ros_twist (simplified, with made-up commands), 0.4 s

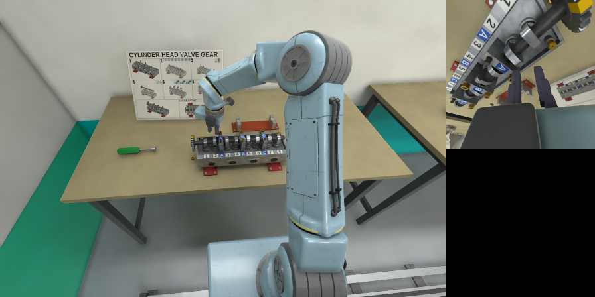R 553 164 145, 0 0 -100, 51 86 -1, 21. Base. Camera 17 179 674, 64 -5 -76, -8 -100 0

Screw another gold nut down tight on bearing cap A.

twist: {linear: {x: 0.035, y: -0.023, z: 0.000}, angular: {x: 0.00, y: 0.00, z: 0.00}}
gripper: {position: 0.021}
cmd_vel: {linear: {x: 0.000, y: 0.000}, angular: {z: 0.000}}
